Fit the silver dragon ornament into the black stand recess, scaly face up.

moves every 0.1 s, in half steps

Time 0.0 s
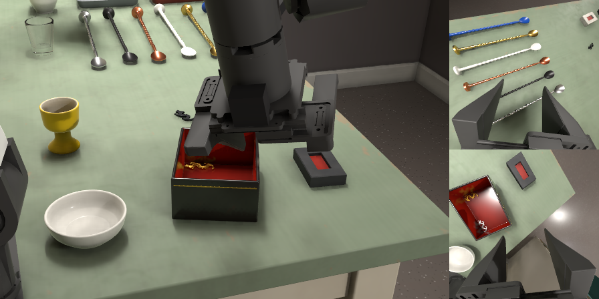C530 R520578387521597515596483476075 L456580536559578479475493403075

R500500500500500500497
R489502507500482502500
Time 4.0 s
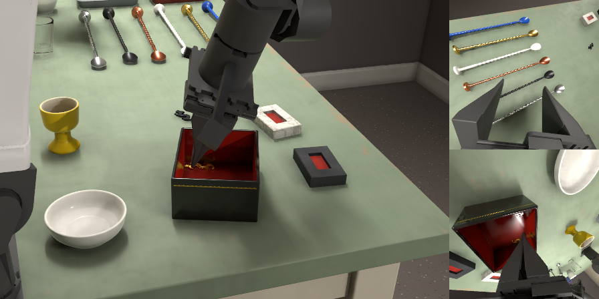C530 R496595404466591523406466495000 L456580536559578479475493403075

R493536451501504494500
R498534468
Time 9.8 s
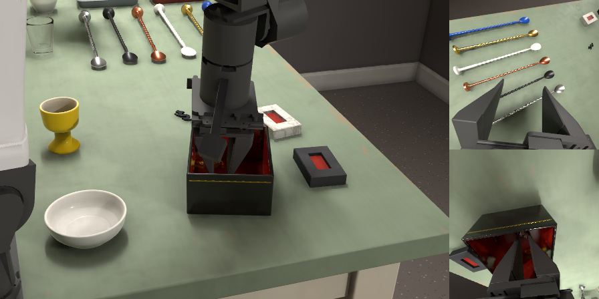C530 R504603405493599515400493498015 L456580536559578479475493403075

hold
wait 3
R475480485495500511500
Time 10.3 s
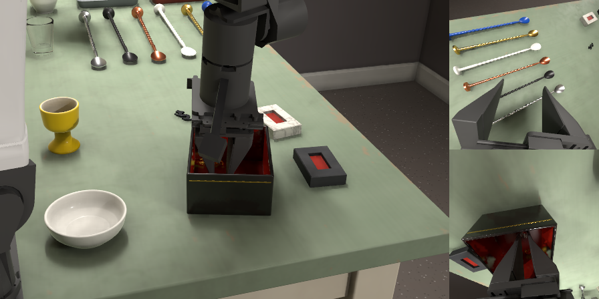C530 R504603405493599515400493498015 L456580536559578479475493403075

R466450476492498513500
R500420502504494498500
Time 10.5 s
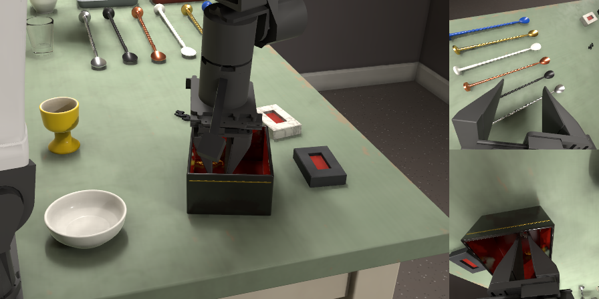C530 R503603404491599513400491498015 L456580536559578479475493403075

R550394542525488475500
R589378570546482451500
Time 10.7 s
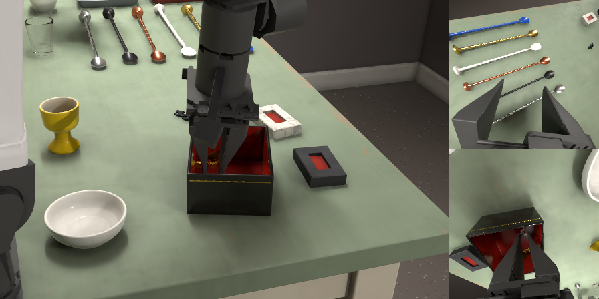C530 R503597404491599514400491497015 L456580536559578479475493403075

R601386573555476442500
R572432540541474460500
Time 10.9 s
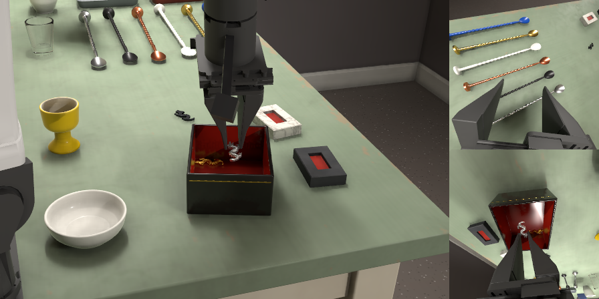C530 R509589410503597525400505493015 L456580536559578479475493403075

R549484507520476484500
R561512509501482506500
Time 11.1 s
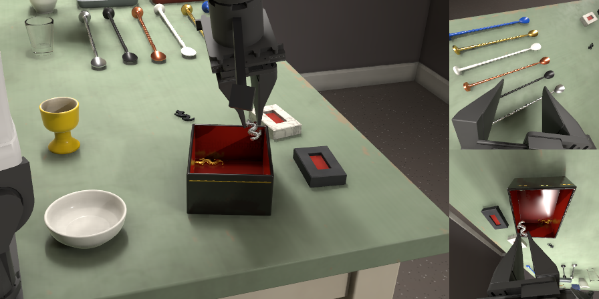C530 R514585411510594533402515489015 L456580536559578479475493403075

R586524526492486519500
R613534551490492519500
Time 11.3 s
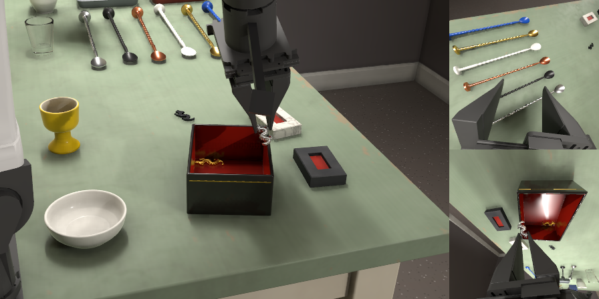C530 R516586411507594532402512486015 L456580536559578479475493403075

R620540560494494513500
R582548541494496513500
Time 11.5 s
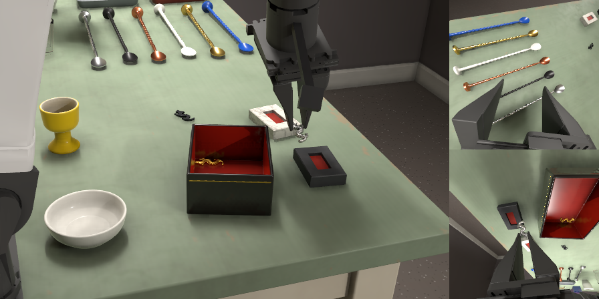C530 R530588417504595530402509485015 L456580536559578479475493403075

R538554520492498515500
R506554503490498517500
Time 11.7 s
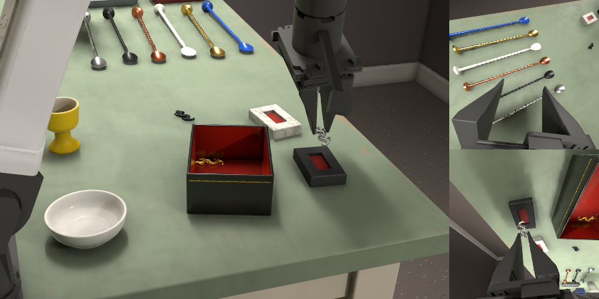C530 R536592420502596529402507484015 L456580536559578479475493403075

R491548495492498517500
R492534497
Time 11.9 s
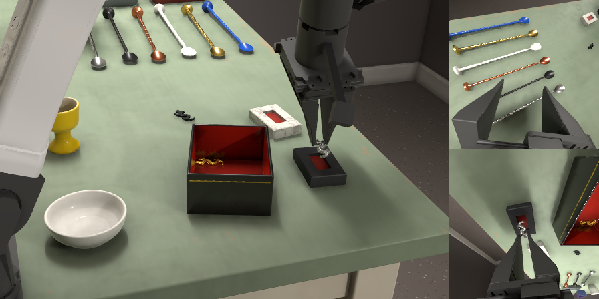C530 R535596420498596526401502484015 L456580536559578479475493403075

R496520500497500508500
hold
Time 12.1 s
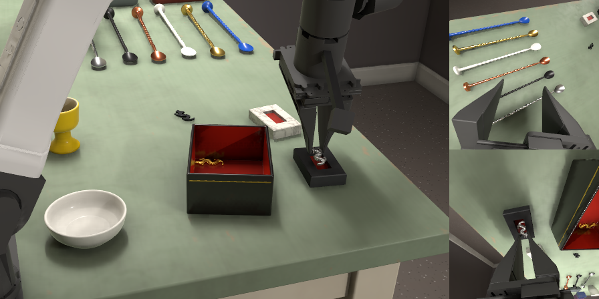C530 R534598419496597525401500484015 L456580536559578479475493403075

hold
R507512507502506502500
R511520511504512502500
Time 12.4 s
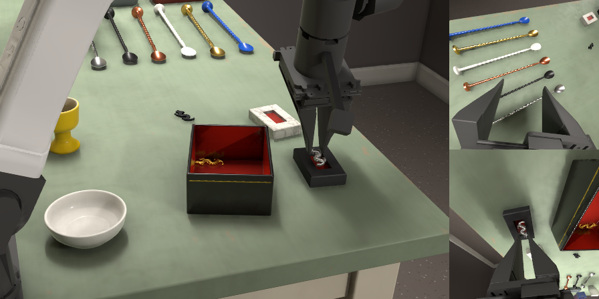C530 R534598419496597525401500484015 L456580536559578479475493403075

hold
R511520511
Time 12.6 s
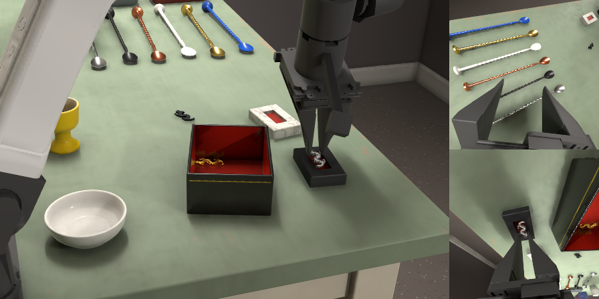C530 R534599419496597525401499486015 L456580536559578479475493403075

R509516509
R507516509
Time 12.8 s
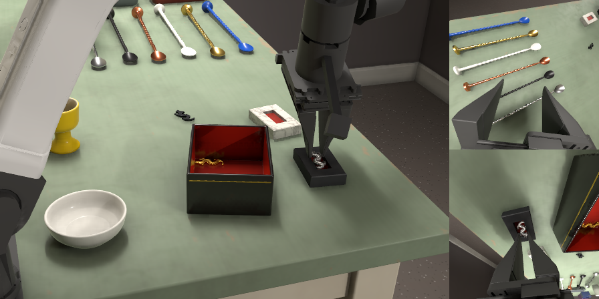C530 R535600420496597525401499487015 L456580536559578479475493403075

R505516507502504502500
hold
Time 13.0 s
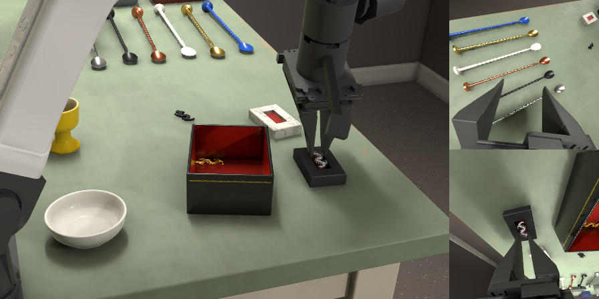C530 R535600420497597526401500488015 L456580536559578479475493403075

R500518504
hold
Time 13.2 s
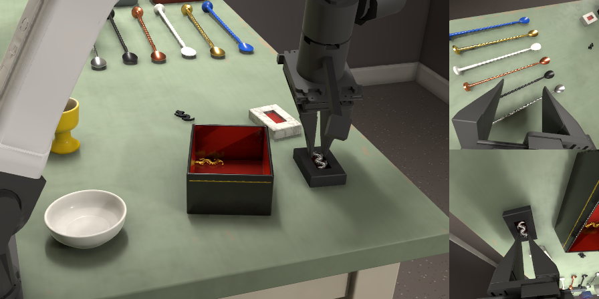C530 R535600420497597526401500488015 L456580536559578479475493403075

hold
R504498504502500498506
R508482505504500496500
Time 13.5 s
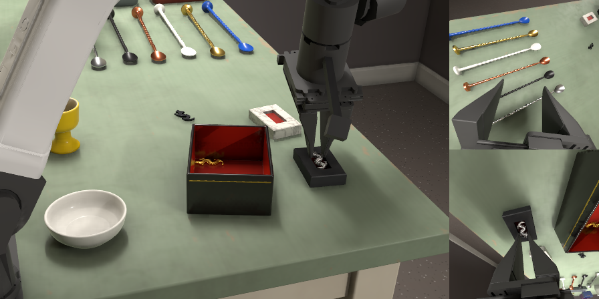C530 R535600420497597526401500488015 L456580536559578479475493403075

R508480505505500494500
hold
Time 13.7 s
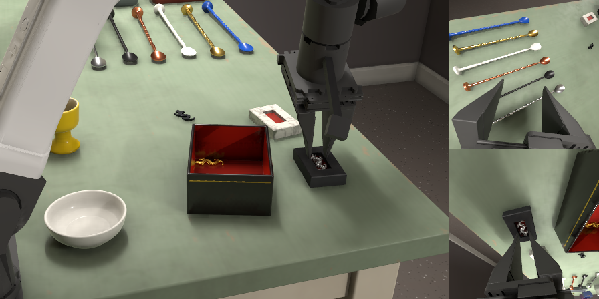C530 R535600420497597526401500488020 L456580536559578479475493403075

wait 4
R530454521514500483500
R549426534523500470506
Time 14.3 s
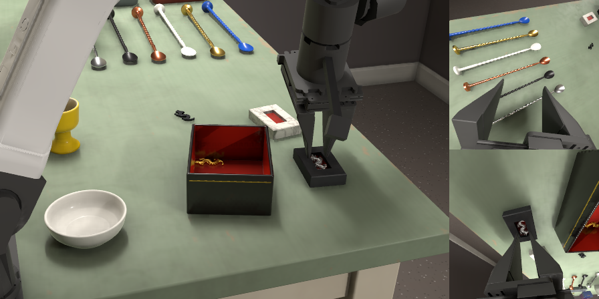C530 R535600420497597526401500488021 L456580536559578479475493403075

R547402531533500455500
R534382524542500444509
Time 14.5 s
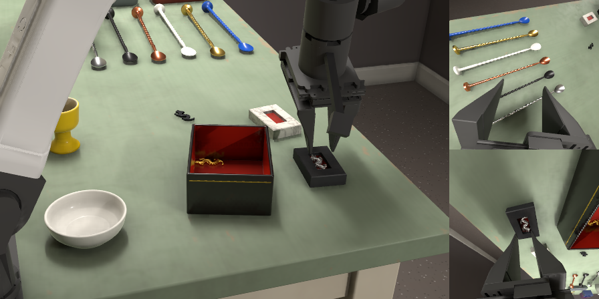C530 R537597422502596530401506488027 L456580536559578479475493403075

R508376505545498441500
R483386490542498444504
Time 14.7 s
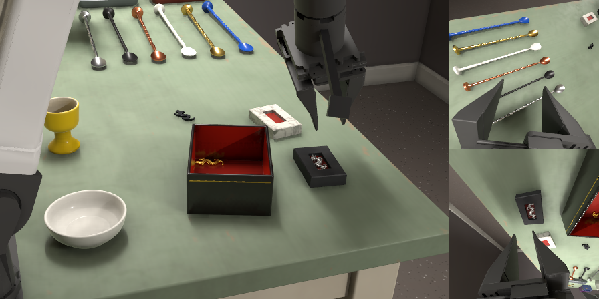C530 R538588422515591539403520490032 L456580536559578479475493403075

R470412483533498455500
R466438480524498466500
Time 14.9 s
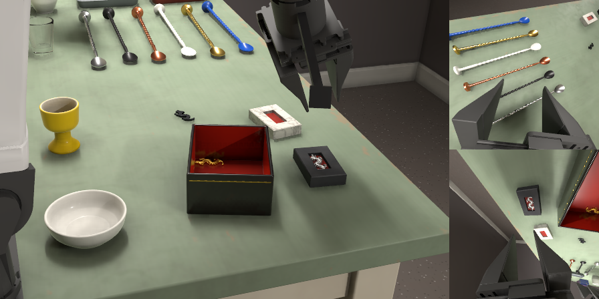C530 R534581420525585546406532492036 L456580536559578479475493403075

R475462487516498480500
R487480494
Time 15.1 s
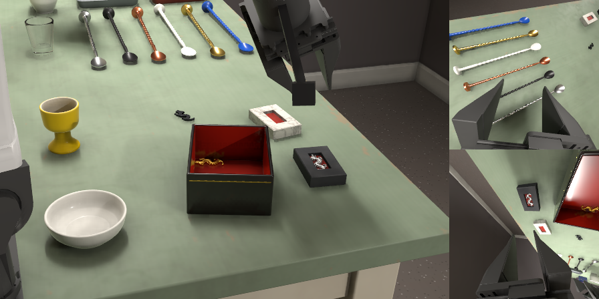C530 R531577418530582549408538493036 L456580536559578479475493403075

hold
hold
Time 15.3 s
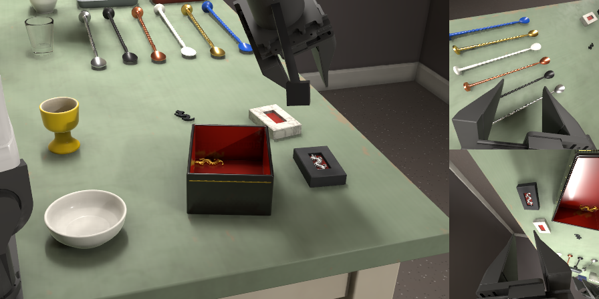C530 R531576418531581550408539493036 L456580536559578479475493403075

hold
hold
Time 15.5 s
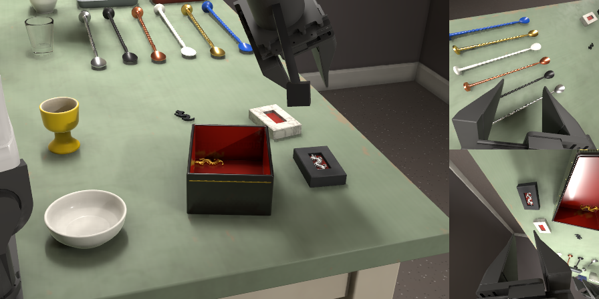C530 R531576418531581550408539493036 L456580536559578479475493403075

hold
hold
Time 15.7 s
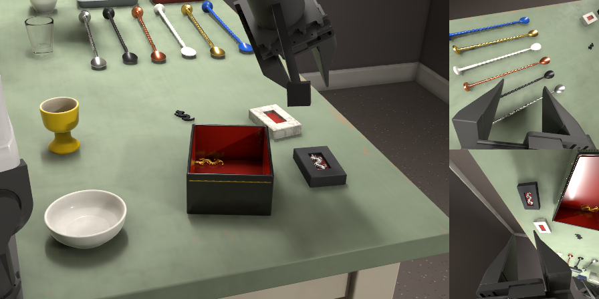C530 R531576418531580551408540493036 L456580536559578479475493403075

hold
hold
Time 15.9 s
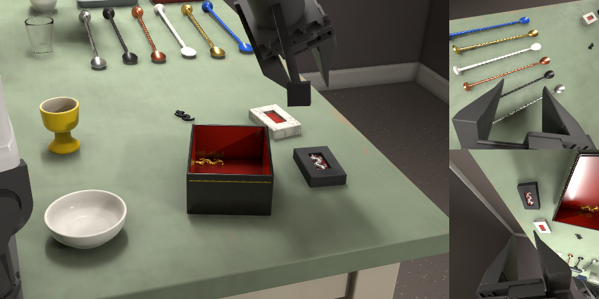C530 R531576418531580551408540493036 L456580536559578479475493403075

hold
hold
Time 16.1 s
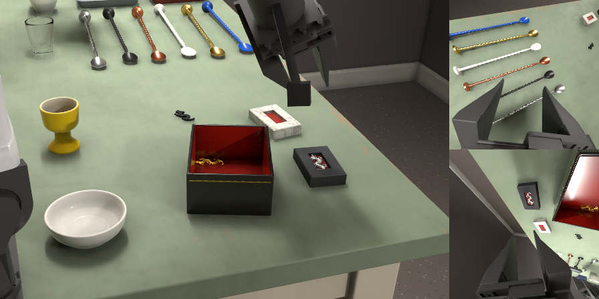C530 R531576418531580551408540493036 L456580536559578479475493403075

done
